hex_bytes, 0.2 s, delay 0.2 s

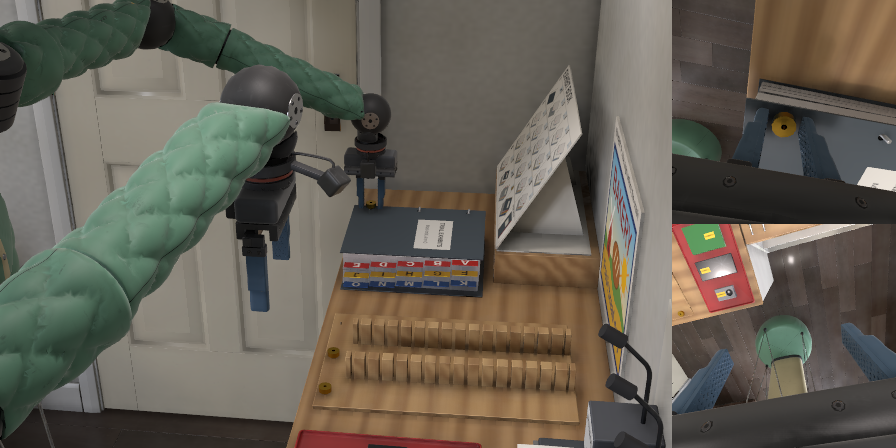R -90 593 1034, 0 100 0, -15 0 -99, 110. L 55 988 2033, 0 100 0, 98 0 -18, 32. Base. Camera 1081, -1 46 89, 100 2 0

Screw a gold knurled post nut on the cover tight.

8008008008008008000008038098097F17F5336B63800800800
